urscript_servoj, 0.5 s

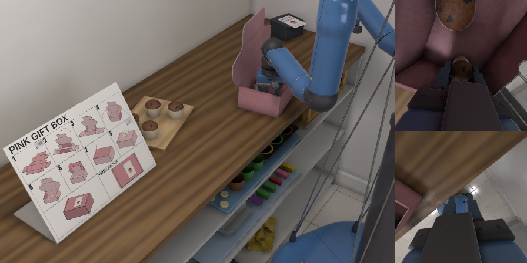R joints -1 6 108 0 -105 3, 496 -207 144, 16 0 -99, -4 -100 0, 30. L joints -6 -6 103 3 -92 -27, 416 168 40, 8 -6 -99, -55 -84 0, 49. Torso joints 798. Base. Camera -952 1143 1105, 72 -36 -59, -44 -90 0
servoj([-0.0247, 0.1095, 1.8898, -0.0066, -1.8399, 0.0587]) # right
rq_move(174) # right
servoj([-0.1089, -0.1014, 1.8023, 0.0487, -1.6123, -0.4676]) # left
rq_move(122) # left
set_torso([0.798])
set_base([0.000, 0.000, 0.0000])

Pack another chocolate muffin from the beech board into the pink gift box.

servoj([-0.1126, -0.1022, 1.8028, 0.0481, -1.6092, -0.4640]) # left
rq_move(81) # left
set_base([0.000, 0.000, 0.0001])
